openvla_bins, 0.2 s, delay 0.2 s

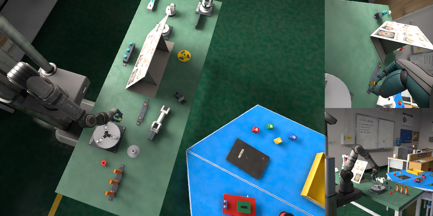R -236 61 1168, 38 48 79, 49 -83 28, 3, tips 13 28 105, 13 50 106, 6 37 57. Base. Camera 1212, 0 -32 -95

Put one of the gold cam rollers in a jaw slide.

109 140 129 128 134 141 0 128 128 128 128 128 128 128 128 128 128 128 128
